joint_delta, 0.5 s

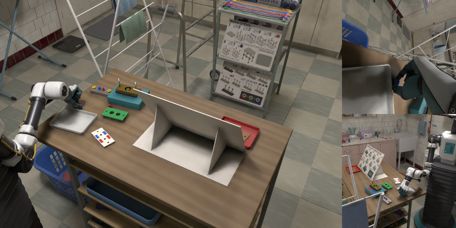R joints 17 -4 98 -7 -68 -39, 553 -241 15, 23 -42 -88, 88 48 0, 4, tips 15 34 124, 15 61 125, 6 44 73, -10 40 65, -21 39 58. Torso joints 360. Base. Camera -612 -786 993, 76 7 -65, 9 -100 -1

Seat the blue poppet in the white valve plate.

R500500500500500500496t500508498i501494498m500500494r500500494l501501496
